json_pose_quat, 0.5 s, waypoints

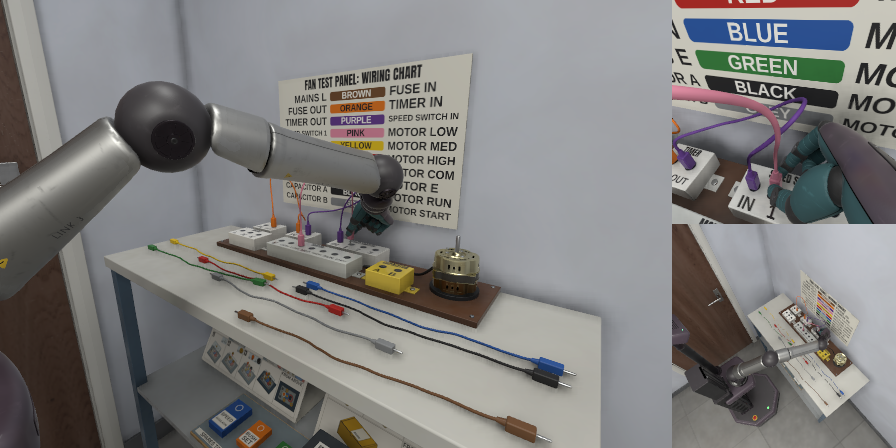R 751 -106 81, 2 62 -79, 100 0 2, 1, tips 17 35 124, 17 57 126, 6 46 63, -10 43 55, -22 42 51. Base. Camera 107 -543 302, 77 59 -25, 60 -80 0
{"arm": {"position": [0.751, -0.106, 0.081], "rotation": [0.223, -0.667, -0.669, -0.238], "gripper": 0.001, "thumb": [0.017, 0.035, 0.124], "index": [0.017, 0.057, 0.126], "middle": [0.006, 0.046, 0.063], "ring": [-0.010, 0.043, 0.055], "little": [-0.022, 0.042, 0.051]}, "base": [0.000, 0.000, 0.000]}

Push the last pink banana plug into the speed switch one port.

{"arm": {"position": [0.751, -0.106, 0.082], "rotation": [0.224, -0.668, -0.669, -0.236], "gripper": 0.000, "thumb": [0.018, 0.046, 0.120], "index": [0.019, 0.044, 0.121], "middle": [0.006, 0.045, 0.063], "ring": [-0.011, 0.044, 0.055], "little": [-0.022, 0.042, 0.050]}}
